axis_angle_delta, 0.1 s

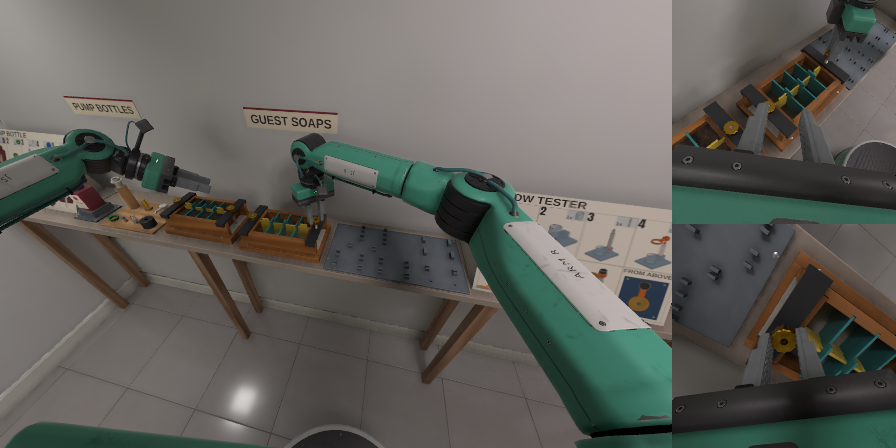R 663 112 922, -2 -2 -100, -57 82 0, 25. L 630 396 1043, 41 -71 -57, -87 -50 1, 33. Base. Camera 140 10 1350, 76 6 -65, 8 -100 0

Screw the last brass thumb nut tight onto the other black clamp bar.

right position: 0.0 -0.1 -0.5; rotation: 0.64 0.17 -0.75 0.4; gripper: 0.0
left position: 0.0 0.0 0.0
base: 0.0 0.0 0.0
